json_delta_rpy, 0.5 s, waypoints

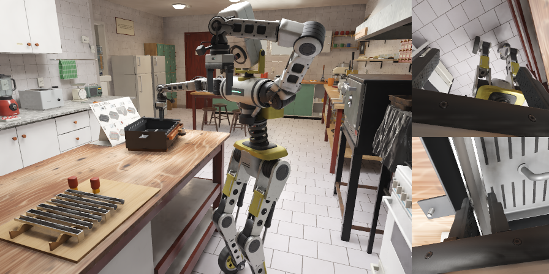R 206 -741 138, 4 -3 -100, 59 80 0, 22. L 342 216 426, 0 0 -100, 0 -100 0, 110. Base. Camera 863 1042 527, -47 -84 -27, -87 49 -1

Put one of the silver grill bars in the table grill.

{"right": {"position": {"x": -0.3, "y": 0.5, "z": -7.8}, "rotation": {"roll": 0.1, "pitch": 0.0, "yaw": 0.1}, "grip": 0.29}, "left": {"position": {"x": -0.1, "y": 0.2, "z": -0.1}}}
